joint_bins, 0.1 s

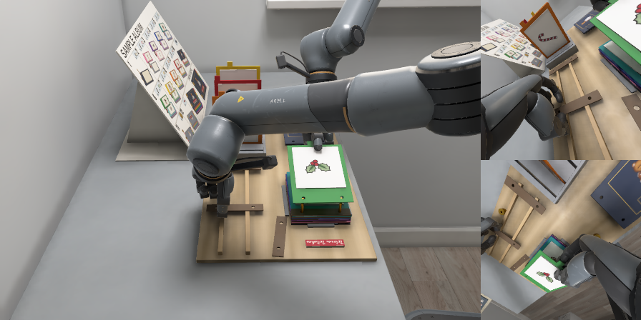R joints 77 63 -97 112 113 -33 127, 495 -23 95, -11 95 -28, 6 -27 -96, 0, tips 17 39 123, 24 54 124, 6 54 124, -13 42 57. L joints 71 33 -83 52 122 -45 -59, 679 92 23, 0 0 -100, -30 96 0, 11, tips 18 -27 108, 26 -65 109, 6 -44 75, -13 -40 67. Torso joints 671. Base. Camera 551 816 582, 10 -84 -53, -99 -11 -1

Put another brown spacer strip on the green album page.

128 128 128 127 128 128 127 0 128 128 128 128 128 128 128 128 128 128 128 128 128 128 128 128 128 128 128 29 128 128 128 128 128 128 128 128 128 128 128 128 128 128 128 128
